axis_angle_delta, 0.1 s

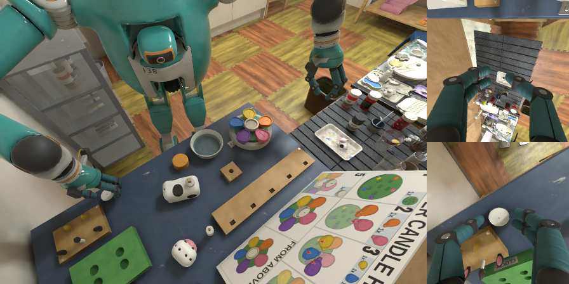R 470 -241 29, -1 3 -100, 7 100 3, 48, tips 0 -33 145, 12 32 147, -12 32 147. L 352 477 142, 31 22 -93, -86 -36 -37, 25, tips 0 22 146, 12 -20 146, -12 -20 147. Base. Camera 732 45 568, -55 10 -83, 23 97 -4

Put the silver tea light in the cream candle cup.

right position: -0.1 0.0 -0.8; rotation: -0.32 -0.94 -0.15 0.2; gripper: 4.7; thumb: 0.0 0.0 0.0; index: 0.0 0.0 0.0; middle: 0.0 0.0 0.0
left position: 0.0 0.0 0.0; gripper: 2.4; thumb: 0.0 0.0 0.0; index: 0.0 0.0 0.0; middle: 0.0 0.0 0.0
base: 0.0 0.0 0.0
